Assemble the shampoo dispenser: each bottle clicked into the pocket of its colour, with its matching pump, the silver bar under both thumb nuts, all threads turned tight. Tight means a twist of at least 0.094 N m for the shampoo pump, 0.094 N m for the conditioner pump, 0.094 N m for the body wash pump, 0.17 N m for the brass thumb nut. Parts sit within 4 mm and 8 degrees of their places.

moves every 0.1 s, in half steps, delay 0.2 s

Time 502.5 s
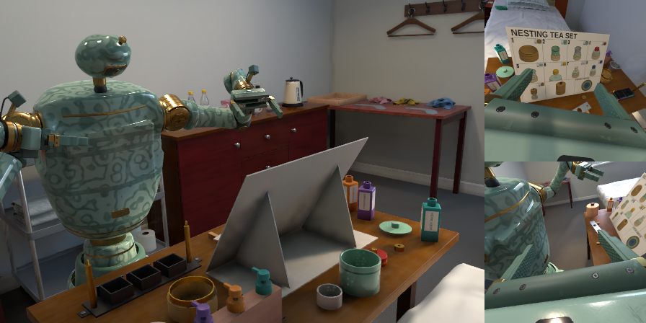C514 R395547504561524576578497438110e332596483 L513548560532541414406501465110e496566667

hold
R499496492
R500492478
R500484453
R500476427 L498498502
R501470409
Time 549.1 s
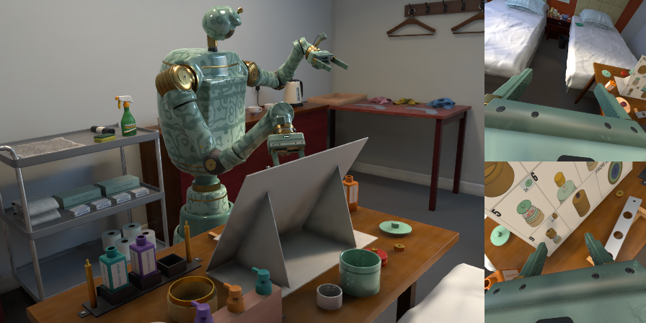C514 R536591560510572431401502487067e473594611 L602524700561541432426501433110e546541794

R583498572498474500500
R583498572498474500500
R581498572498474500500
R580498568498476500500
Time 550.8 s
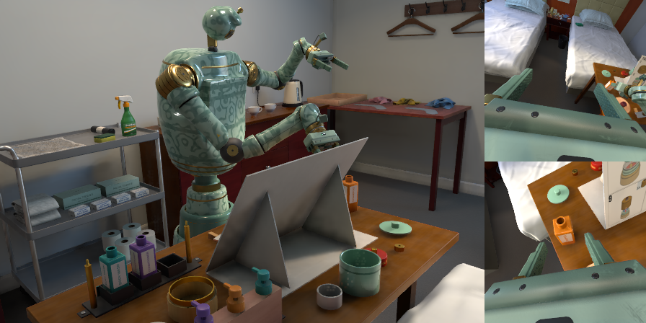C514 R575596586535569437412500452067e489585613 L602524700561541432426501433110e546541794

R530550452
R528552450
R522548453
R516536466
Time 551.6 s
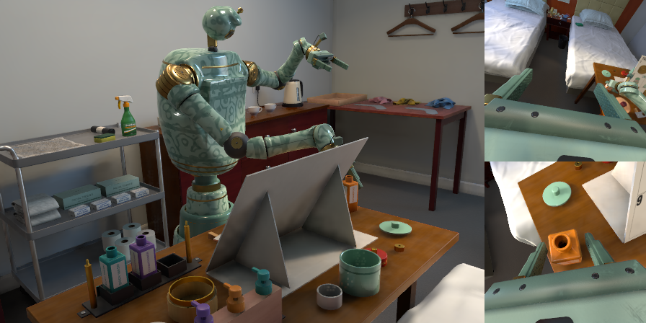C514 R584612572533570437411500453067e493578604 L602524700561541432426501433110e546541794

R500500500500500500472
hold
hold
hold
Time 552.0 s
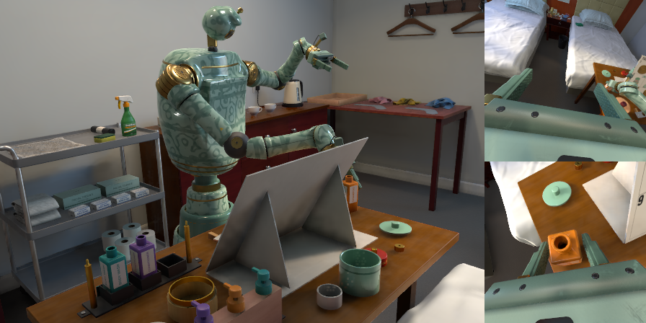C514 R584612572534570437412500453058e493578604 L602524700561541432426501433110e546541794

hold
R498498500500500500494
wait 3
R500484502
R498468502
R484444497500502500500
R465432492500506500500
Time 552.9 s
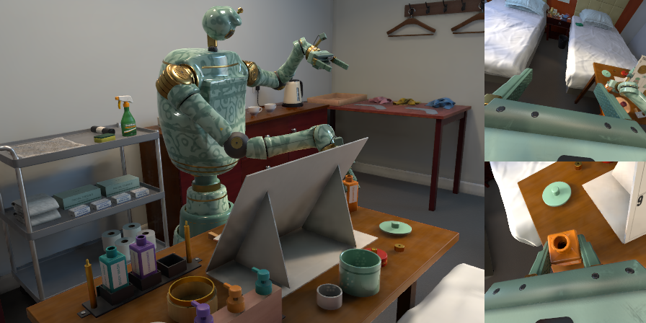C514 R584612572534570437412500453043e493578604 L602524700561541432426501433110e546541794

R434444483500514500500e470526495
R407466475498522500500
R391478472498524502500
R387480471500524502500
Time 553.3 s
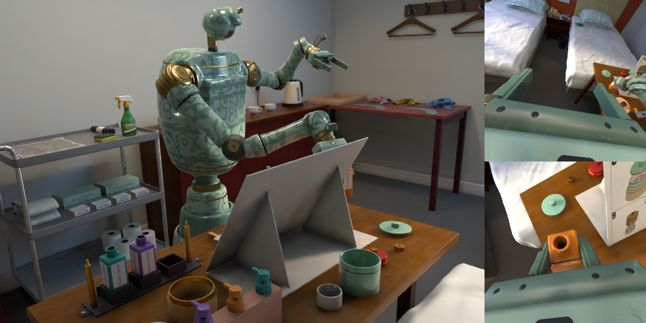C514 R576599570531570436410501457043e489581603 L602524700561541432426501433110e546541794

R389480472500524502500
R391482470500526502500
R392484466498526500500
R393486462498526500500
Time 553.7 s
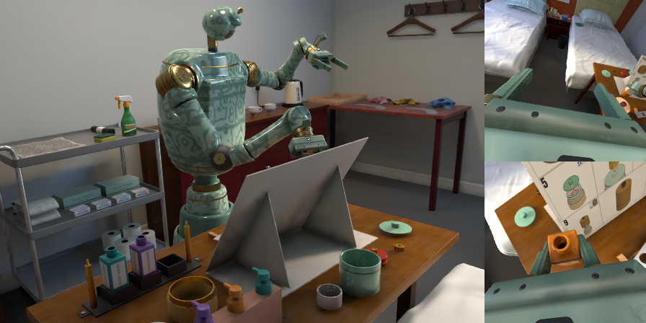C514 R556595565522570432404501471043e478590606 L602524700561541432426501433110e546541794

R394490456500526502500
R397492451500524502500
R400496445500524502500
R400498441500524500500
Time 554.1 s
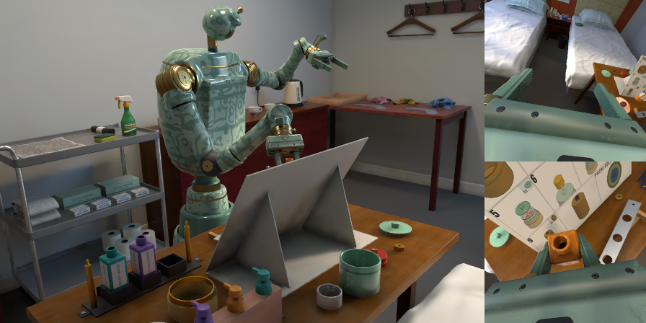C514 R530592556507570429400501491043e469595609 L602524700561541432426501433110e546541794

R400498439500524500500
R402498440498524502500
R404498440498524502500
R404498440500524500500
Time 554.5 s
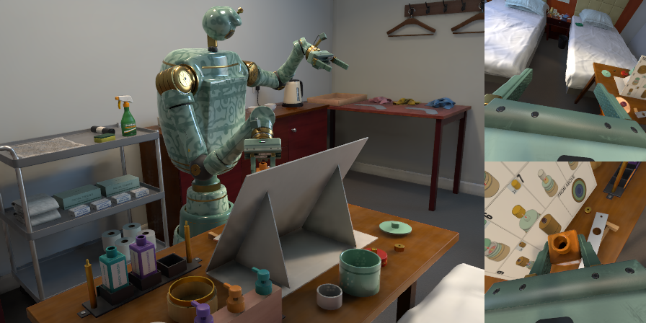C514 R509591544495570429400501507043e461598607 L602524700561541432426501433110e546541794

R404498440500524500500e462496470
R406498440500524502500
R406498440500524502500
R406498442500522500500
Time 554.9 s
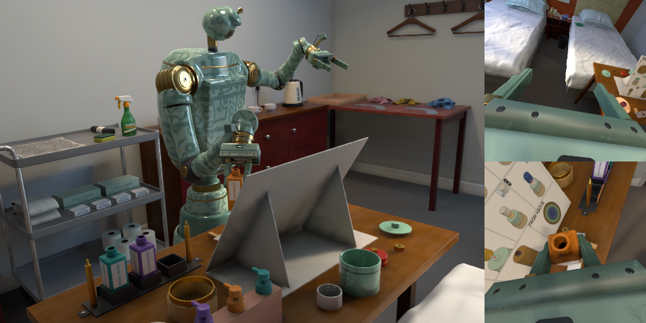C514 R489591530483570431403501525043e453598601 L602524700561541432426501433110e546541794

R406498442498522500500
R406498442498522500500
R406498440500524500500
R406498440500524500500
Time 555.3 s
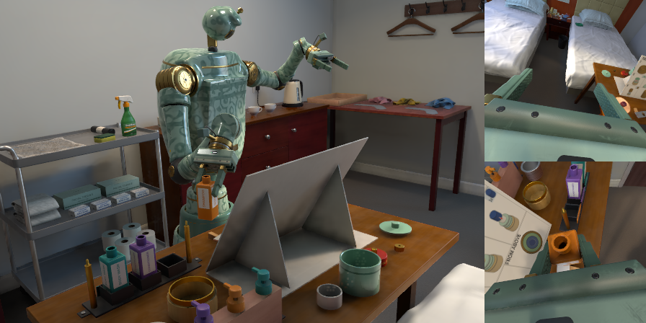C514 R469591517471570435409500541043e445596595 L602524700561541432426501433110e546541794

R413498439498524500500
R424498433498524500500
R464498421500524500500
R508502416500524500500
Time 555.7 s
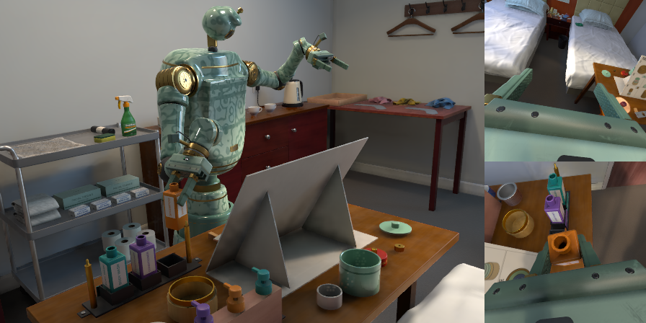C514 R449592504460570441418500557043e438592587 L602524700561541432426501433110e546541794

R529516434498518500500
R528530454498512500500
R516532478
R507524493
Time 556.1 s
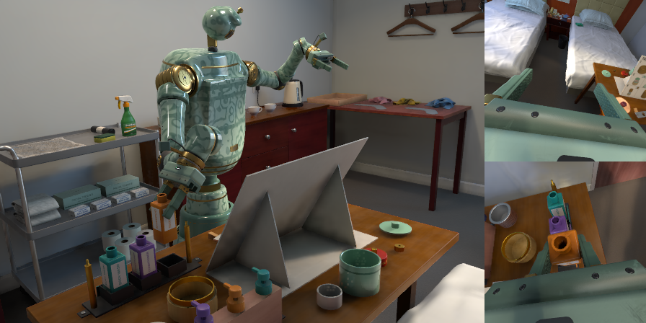C514 R447593487450570449429500570043e442582574 L602524700561541432426501433110e546541794

R504514501
R502504500500500500500
hold
hold
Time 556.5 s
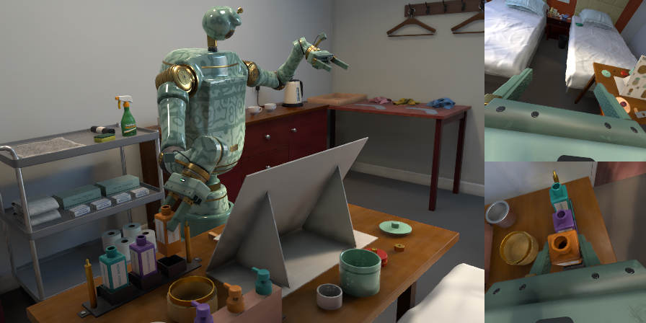C514 R449599484449570450430500572043e443581573 L602524700561541432426501433110e546541794

R500508502
R500520502
R500534502
R500542500
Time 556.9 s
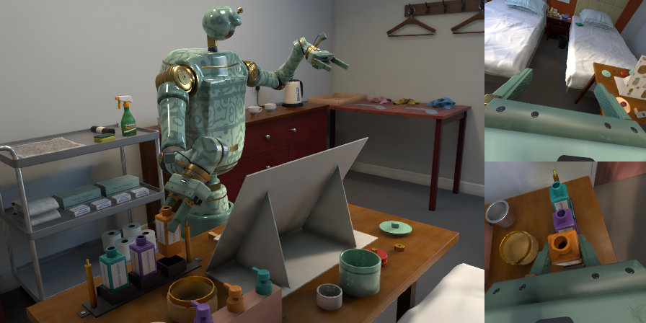C514 R449599484449570450430500572043e443581573 L602524700561541432426501433110e546541794

R500540500
R500532500
R500528502
R500526502
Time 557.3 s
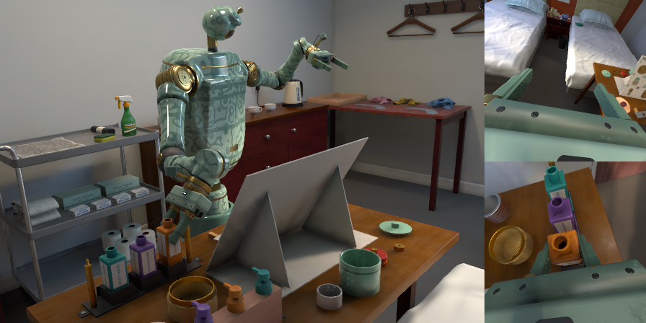C514 R449608485449570450430500572043e442582574 L602524700561541432426501433110e546541794

R500522500
R500526500
R502528500
hold
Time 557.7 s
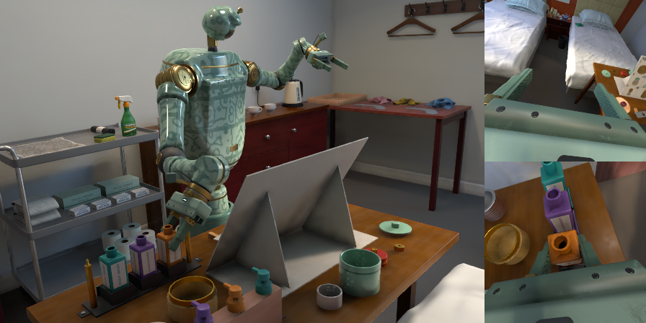C514 R449611485448569450430500572043e441582574 L602524700561541432426501433110e546541794

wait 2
R502520500
R500510500
R502502500
R502496500
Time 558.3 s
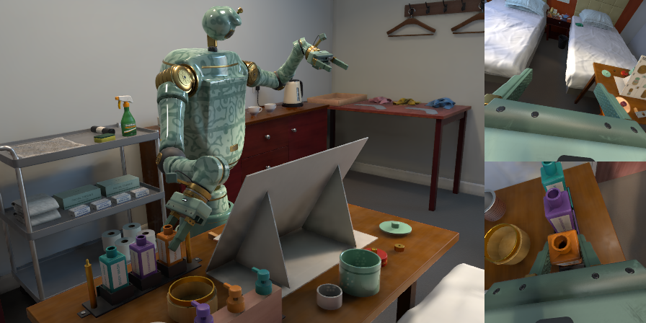C514 R449611485448569450430500572043e441582574 L602524700561541432426501433110e546541794

R502494500
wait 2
R502496500502500500515
R502498500
hold
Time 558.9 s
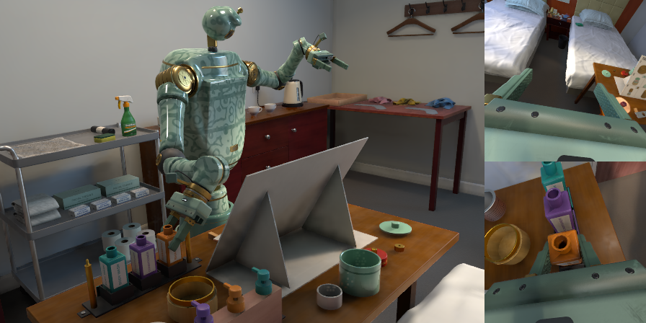C514 R449611485448569450430500572043e441583574 L602524700561541432426501433110e546541794

hold
hold
hold
hold
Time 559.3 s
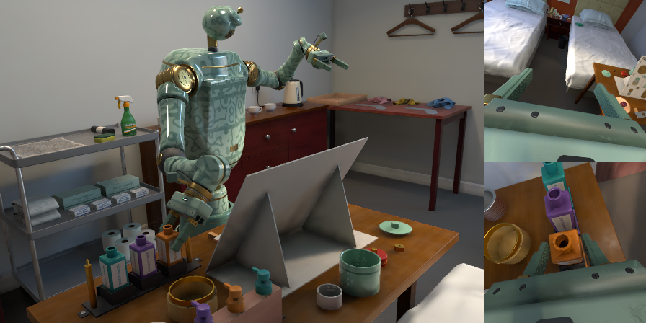C514 R449611485448570450430500572058e441582574 L602524700561541432426501433110e546541794

hold
hold
R498500500
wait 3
R505492507
R514480516
R528462527
R537444534
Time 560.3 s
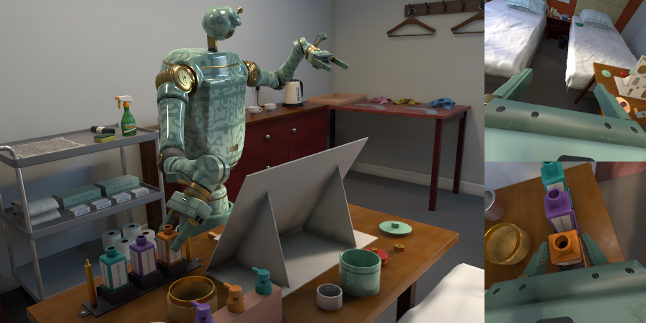C514 R449611485448570450430499572058e442583574 L602524700561541432426501433110e546541794

R530424529
R517416519500500500500
R507422509
R500434502
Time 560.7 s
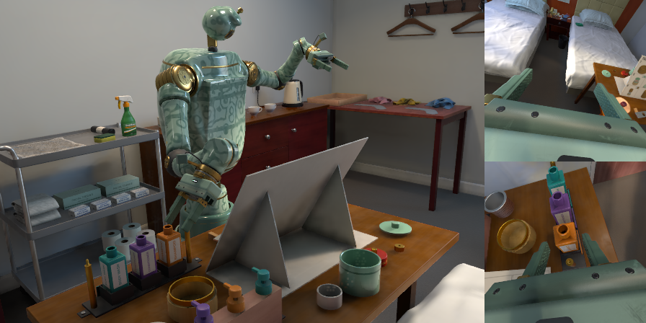C514 R456599491449570450430500572058e448584577 L602524700561541432426501433110e546541794

R498454500
R500472500e504490490
R500486500
hold
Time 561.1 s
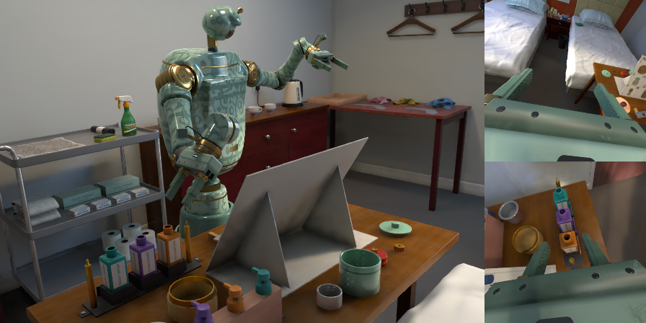C514 R456585492449570450430500571058e453581575 L602524700561541432426501433110e546541794

hold
hold
R502500500
R510496500496498497500
R529488497493496495500e501496496
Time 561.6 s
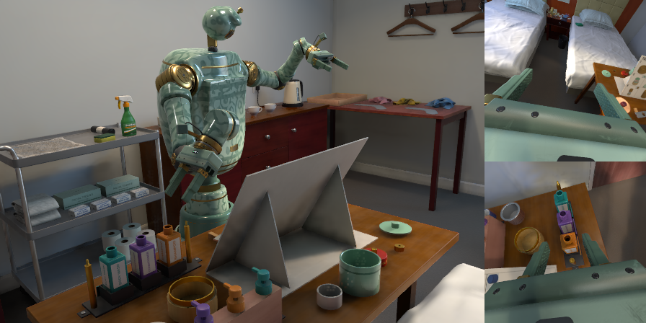C514 R456583492449570450430500572058e453581574 L602524700561541432426501433110e546541794

R549478496491492492500e500490490
R569470497487488490500e502486486
R591468501484486485500e503484484
R606466509484482483500e503480482
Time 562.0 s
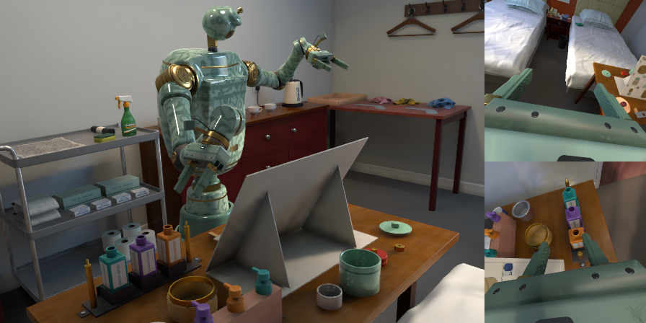C514 R465580491454569444427507568058e453580573 L602524700561541432426501433110e546541794

R616468519485480481500e503478482
R625474530487478480500e501474480
R624486545491476480500e500474478
R620500560497476483500e498472477
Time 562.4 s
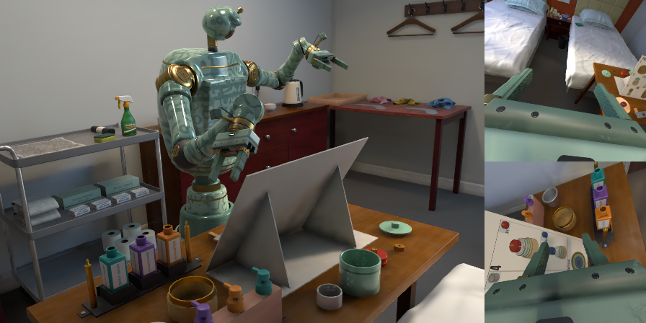C514 R485574494468566433422521558058e455575569 L602524700561541432426501433110e546541794

R610516573502476486500e496470477
R592534582506478489500e493470479
R567552588511484496500e491472480
R542566590514488500500e489470478
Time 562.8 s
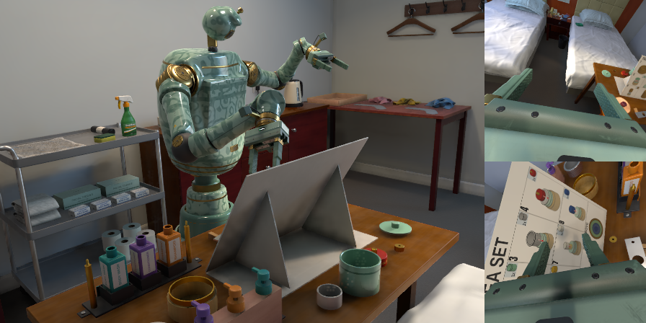C514 R513574508490567427416533542058e455569564 L602524700561541432426501433110e546541794

R518576588517492505500e487470480
R493584582519498509500e487472482
R472584574518504513500e486474484
R453580567517508517500e486476486
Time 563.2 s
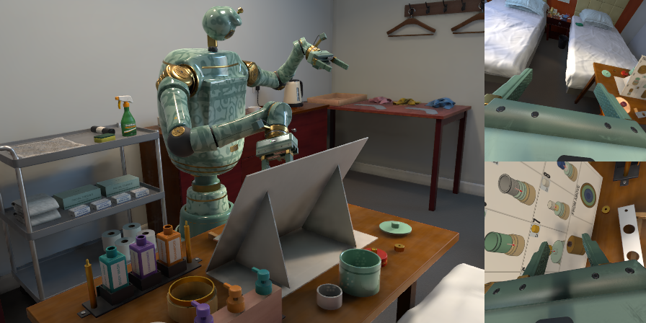C514 R520589527494574433412528539058e453563560 L602524700561541432426501433110e546541794

R442570557515510519500e486478488
R435560548513512518500e485482490
R437550540512512516500e487484492
R445538529508512513500e489486492
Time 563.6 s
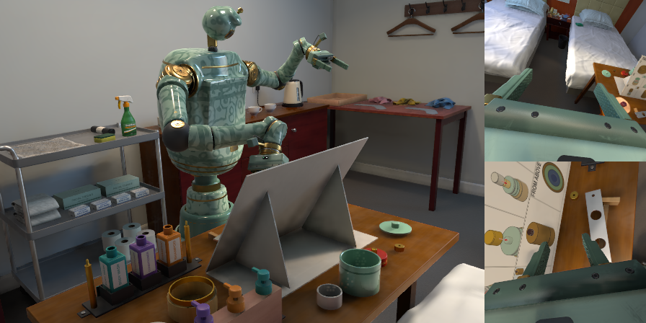C514 R510605541480579441412512546058e450558557 L602524700561541432426501433110e546541794

R454528523506510511500e493490495
R467518515505508509500e496494497
R485508508
hold
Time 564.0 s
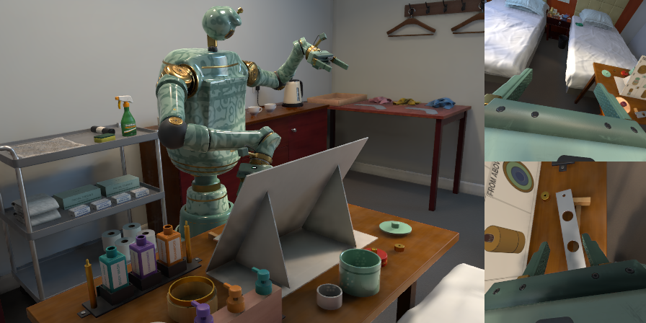C514 R498613546468579447415502553058e447556556 L602524700561541432426501433110e546541794

hold
hold
hold
R497506495
R492516489
